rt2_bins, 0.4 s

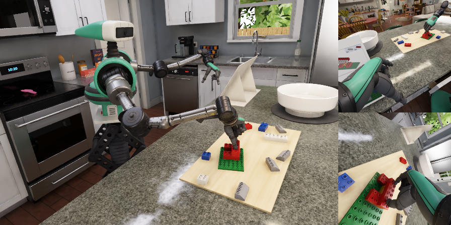R 481 -521 988, 26 -13 -96, 44 90 0, 31, tips 15 15 125, 15 78 126, 7 44 74, -10 40 66, -21 39 60. L 599 98 1084, -38 -31 -87, -62 79 -1, 72, tips 15 12 123, 16 -106 124, 6 -43 75, -10 -40 67, -21 -39 59. Base. Camera 91 -1308 1468, 15 92 -36, 98 -18 -7

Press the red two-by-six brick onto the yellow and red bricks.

0 124 129 128 112 136 127 171 128 128 128 128 128 128 128 128 128 128 128 128 128 128 128 128 128 128 128 128 128 64 128 128 128 128 128 128 128 128 128 128 128 128 128 128 128 128 128 128
